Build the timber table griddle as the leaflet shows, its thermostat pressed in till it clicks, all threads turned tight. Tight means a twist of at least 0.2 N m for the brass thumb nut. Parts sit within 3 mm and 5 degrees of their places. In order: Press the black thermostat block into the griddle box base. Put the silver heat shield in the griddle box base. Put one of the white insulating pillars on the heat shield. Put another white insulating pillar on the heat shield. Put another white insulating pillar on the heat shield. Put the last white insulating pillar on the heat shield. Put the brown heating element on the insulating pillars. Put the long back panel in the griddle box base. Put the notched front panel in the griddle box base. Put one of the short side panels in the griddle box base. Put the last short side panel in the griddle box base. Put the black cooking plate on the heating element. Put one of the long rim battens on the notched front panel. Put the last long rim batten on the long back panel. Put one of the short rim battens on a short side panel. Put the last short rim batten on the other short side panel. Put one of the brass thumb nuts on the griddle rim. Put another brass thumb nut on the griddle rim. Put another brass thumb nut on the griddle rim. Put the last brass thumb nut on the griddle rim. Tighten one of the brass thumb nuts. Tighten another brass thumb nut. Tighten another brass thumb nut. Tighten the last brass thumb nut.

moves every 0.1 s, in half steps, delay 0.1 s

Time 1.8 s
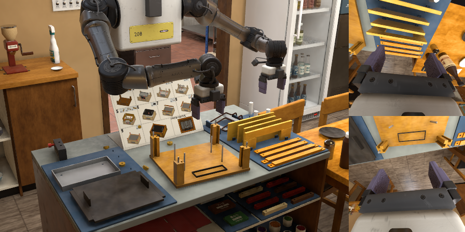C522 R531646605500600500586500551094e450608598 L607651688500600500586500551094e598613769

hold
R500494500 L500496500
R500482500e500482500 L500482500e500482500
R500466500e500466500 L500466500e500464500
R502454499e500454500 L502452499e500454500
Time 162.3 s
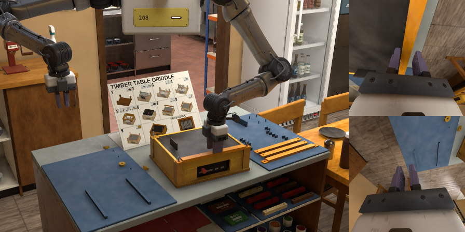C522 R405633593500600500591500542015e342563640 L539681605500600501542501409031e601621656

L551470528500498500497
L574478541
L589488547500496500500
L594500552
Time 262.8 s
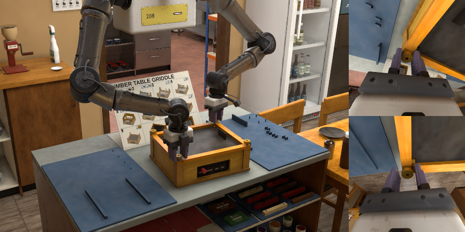C522 R505682590500600500585500552036e426612589 L546682676500600500427500432025e601610731

R500500500500604500500 L500500500500570500500
R500500500500608500500 L500500500500572500500
R500502500500608500500 L500500500500572500500
R500502500500608500500e498528539 L500500500500572500500
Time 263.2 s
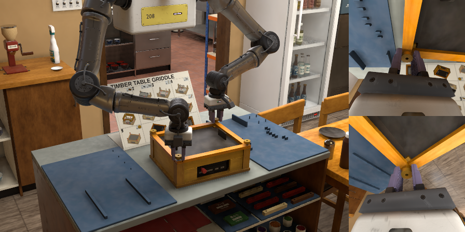C522 R505682590500600500597500476024e425620598 L546682676500600500402500478025e605608724

R500502500500608500500 L498500501500572500500
R500502500500608500500 L498500501500570500500
R500502500500606500500 L498500501500570500500
R499502498500600500513e508526544 L497500499500566500511
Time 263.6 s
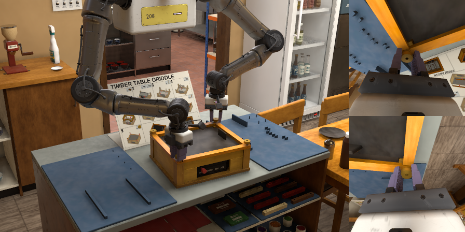C522 R505682590500600500560500420023e425625605 L546682676500600500403500523025e608605720

R499502498500562500500 L497500499500540500500
hold
hold
hold
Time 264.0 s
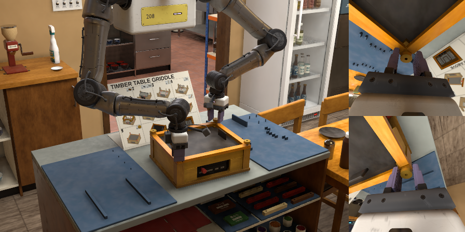C522 R505682590500600500517500401034e426628611 L546682676500600500415500552036e609604716

hold
hold
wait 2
R500500500500454500500 L500500500500456500500
R500500500500406500500 L500500500500414500500
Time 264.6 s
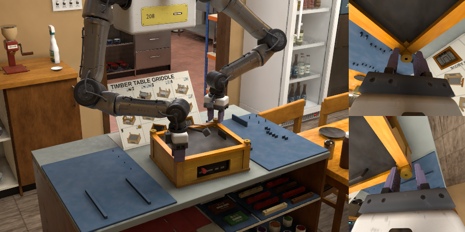C522 R505682590500600500517500401036e426628611 L546682676501600500414500552036e609604716

R500500500500388500500e493466446 L499500503500398500500
R500500500500388500500 L500500500500396500500
R500500500500388500500 L500500500500396500500
R500500500500386500500 L500500500500396500500
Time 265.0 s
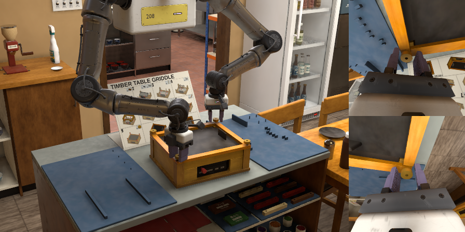C522 R505682590500600499579500439036e425622601 L546682676500600500401500486036e605607724

R500500500502386499500e504464455 L500500500499396498500
R500500500501388502500 L500500500499396498500
R500498500500388500500 L500500500499396498500
R501500502500386500500 L501500502500396500500
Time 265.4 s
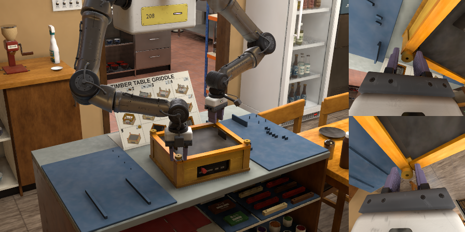C522 R505682590500600500598500517036e426615592 L546682676500600500439501421036e600611732

R500500500500386500500 L500500500500396500500e461522542
R501500497500388500500 L499500498500396500500
R500498500500388500500e516464465 L498500501499396498500
R500498500501388502500 L500500500499396498500
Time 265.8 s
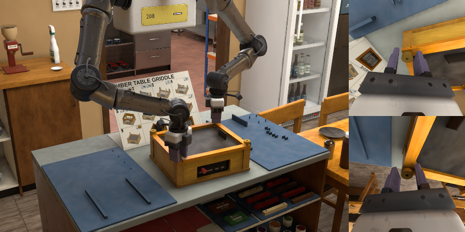C522 R505682590500600500553500585036e428609585 L546682676500600501511501401036e592616740

R500500500501388502500 L500500500499396498500
R500500500500386500500 L500500500499396498500
R501500502500386500500 L498500501500396500500
R500500500500388500500e521466474 L500502500500398500500
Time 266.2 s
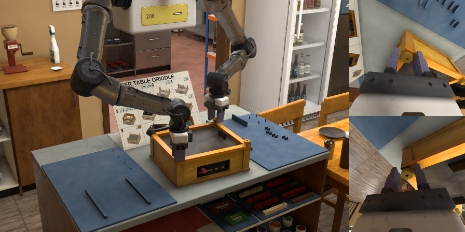C522 R505682590500600500474500596036e431602579 L546682676500600501577500436036e582620747

R500500500500388500500 L500500500500396500500
R500498500500388500500 L500500500499396498500
R501500502500386500500 L498500501499396498500
R502500499500386500500 L500500500499396498500
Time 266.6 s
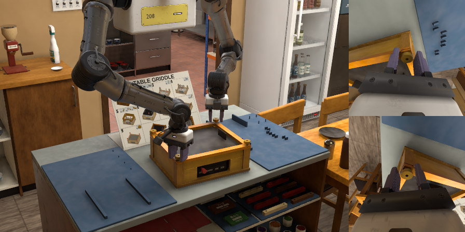C522 R505682590500600500411500546036e436595574 L546682676500600501600500507036e567624754

R499500498500388500500e530466482 L500500500499396498500
R499500498500386500464 L499500498500396500464
R500500500500386500500 L500500500500398500500
R501500502500394500500 L500500500499404498500
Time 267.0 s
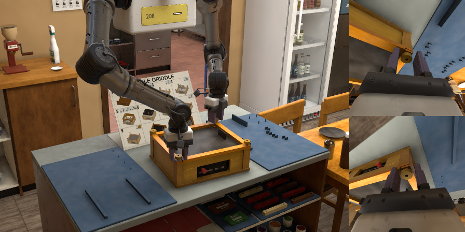C522 R505682590500600500406500465036e441588570 L546682676500600501567500575036e546628757

R500498500500434500500 L498500501499440498500
R501498502500482500500 L501500502500484500500
R500500500500542500500 L501500502500540500500
R500500500501590502500 L501500502500584500500
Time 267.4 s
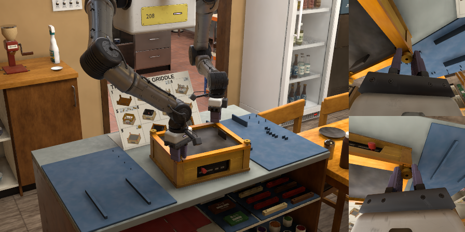C522 R505682590500600500434500425025e445584569 L546682676500600500527500596025e532629756

R500500500501610502500 L501500502500604500500
R500500500500614500500e475528512 L501500502500606500500
R500500500500612500500 L500500500500606500500
R500500500500612500500 L500500500500608500500
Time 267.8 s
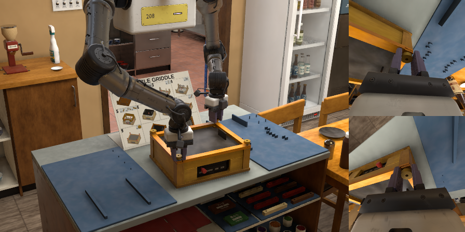C522 R505682590500600500401500488024e439590572 L546682676500600500580500559025e552627757

R500500500500614500500 L500500500500608500500
R500500500500614500500 L498502501500606500500
R500500500500614500500e481528521 L498502501500606500500
R500500500500614500500 L498502501500604500500
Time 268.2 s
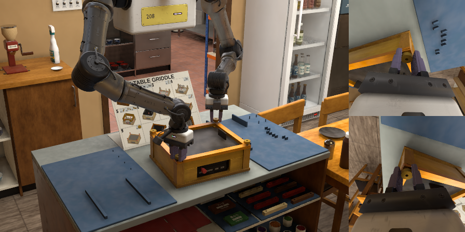C522 R505682590500600500424500565024e434597576 L546682676500600500599500486025e571623752

R500500500500614500500 L498502501500604500500
R500500500500612500500 L498502501500604500500
R500500500499612498500 L496502501502604499500
R499500498499614498500e485530526 L496502501502604499500
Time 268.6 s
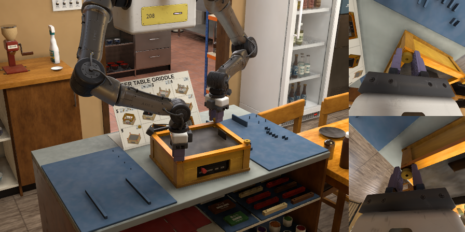C522 R505682590499600500496500600024e430604581 L546682676500600500561500421025e585618745

R499500498500614500500 L496502501500606500500
R499500498500614500500 L496502501501606502500
R499500498500612500500e489530531 L496502501503604501500
R499500498500614500500 L497502503503604501500
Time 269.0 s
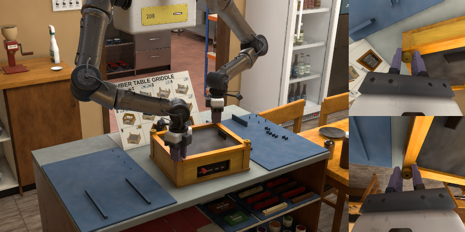C522 R505682590500600500571500570024e427611587 L546682676501600500489500401025e595614737

R499500498500614500500 L497502503501604502500
R499500498500614500500e493530536 L497502503503604501500
R499500498499612498500 L497502503502604499500
R499500498498612501500 L497502505500604500500
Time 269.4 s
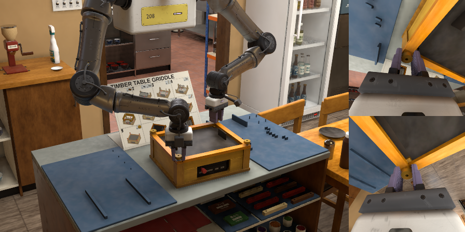C522 R505682590500600500600500494024e426617595 L546682675500600500423500436025e602610729

R499500498498614501500e500532544 L497502505502606499500
R500500500500614500500 L497502505502604499500
R500500500500612500500 L497502505503604501500
R499502498500604500513e505526547 L499502504502598499511
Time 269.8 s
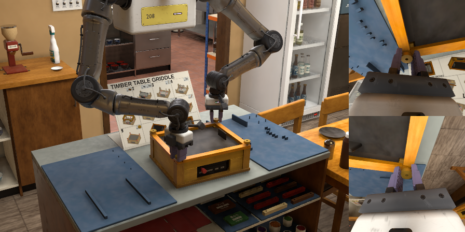C522 R505682590500600500563501422024e425624604 L546682675500600499400500507025e607606721

R499502498500566500500 L499502504502560499500
hold
hold
hold
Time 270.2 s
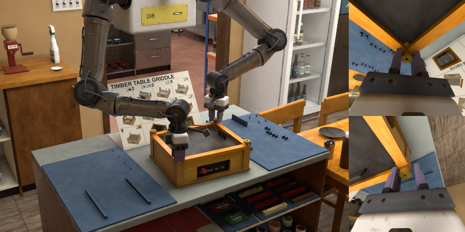C522 R505683589500600500518500402037e426628610 L546682675500600500414500550025e609603716

hold
R500498500
hold
hold
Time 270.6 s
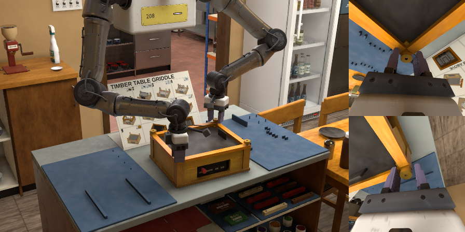C522 R505683590500600500519500402037e426628610 L546682676500600500413500550036e609604716

hold
R500500500500452500500 L500500500500458500500
R500500500500406500500 L500500500500414500500
R499500498500388500500e493466446 L500500500500396500500
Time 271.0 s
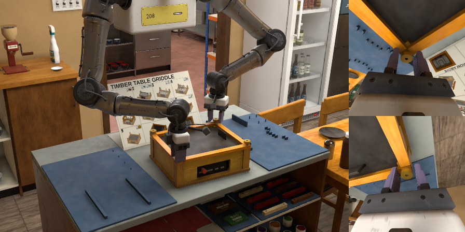C522 R505683590500600500541500409037e426627609 L546682676500600500405500531036e609604717

R500500500500388500500 L500500500500396500500
R500500500500388500500 L500500500499396498500
R501500502500388500500e502468455 L500500500499396498500
R501500502502386499500 L498500501500396500500
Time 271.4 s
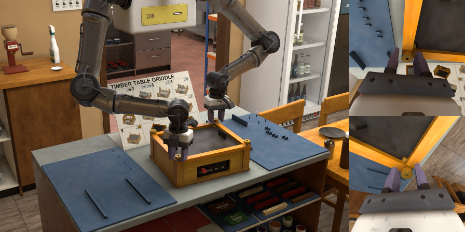C522 R505683590500600499597500478037e425619596 L546682676500600501414501448036e603609728

R501498497502386499500 L500500500500396500500
R500500500500386500500 L500500500499396498500
R500500500500388500500e511466461 L500500500499396498500e463522541
R500500500500388500500 L500500500499396498500
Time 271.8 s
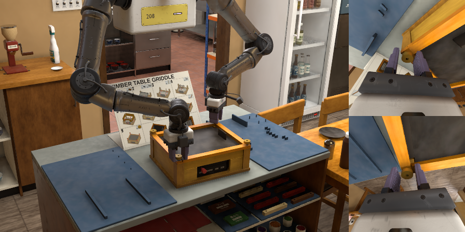C522 R505683590500600500587500548037e426614590 L546682676500600501465501406036e599612734

R501498497500386500500 L500500500500396500500
R501500502500386500500 L500500500500396500500
R501500502500388500500 L500500500499396498500
R500500500500388500500e518464471 L497500499499396498500
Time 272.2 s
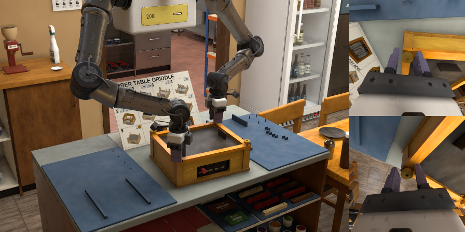C522 R505683590500600500523500597037e429607583 L546682676500600501540501408036e590616742

R499500498501388502500 L500500500499396498500
R500498500501388502500 L500500500500396500500
R501500502500386500500 L500500500500396500500
R500500500500386500500 L498500501500396500500
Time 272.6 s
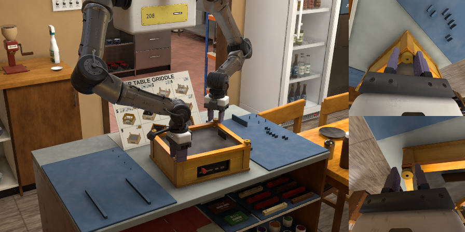C522 R505683590500600500444500583037e433600578 L546682676500600501593500462036e579621749

R500500500500388500500e524466477 L500500500499398498500
R500500500500388500500 L500500500499396498500
R500498500500386500500 L500500500499396498500
R500500500500386500500 L498502501499396498500
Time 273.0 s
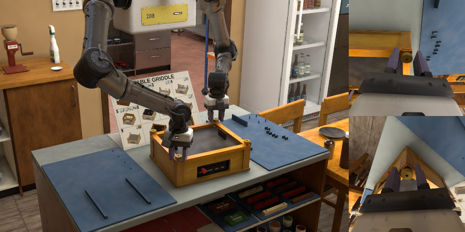C522 R505683590500600500401500515037e437593573 L546682676500600501593500537036e563625755

R501500502500386500464 L500500500499396498464
R500500500500388500500e532464483 L500500500500396500500
R499498498500394500500 L499500498500404500500
R501498497500432500500 L499500498500440500500
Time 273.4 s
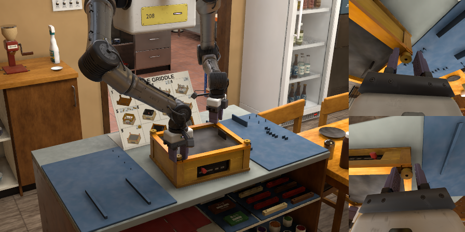C522 R505683590500600500422500437034e443586570 L546682676499600501542500591036e541628757

R500500500500482500500 L500500500499484498500
R500500500500544500500 L501500502499540498500
R500500500501590502500 L501500502500582500500
R500502500500610500500 L501500502500604500500
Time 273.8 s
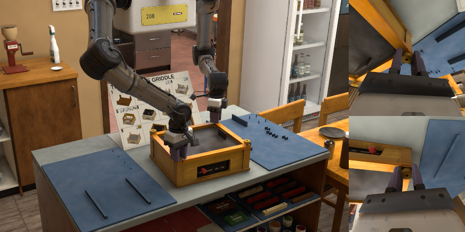C522 R505683590500600500421500439025e445585569 L546682676500600500543500590024e536629757

R500502500500614500500 L500500500500608500500
R500502500500614500500 L500500500502608499500
R500502500500614500500e476530516 L500500500500606500500
R500502500500612500500 L500500500500606500500
